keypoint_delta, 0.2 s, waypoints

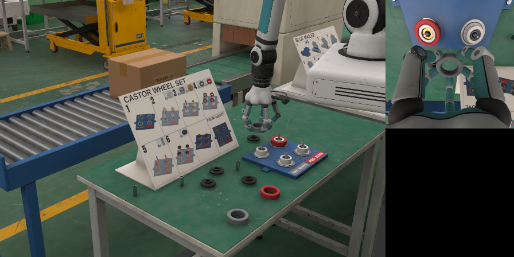R 238 631 1518, 0 100 0, -100 0 7, 52, tips 0 -34 146, 32 -11 146, 20 27 147, -20 27 146, -33 -11 146. Base. Camera 722, 0 39 92, 100 -1 0

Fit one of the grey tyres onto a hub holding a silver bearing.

R503503454486499501516500498t500511496i487505495m490486494r509487494l514505495 B500500500
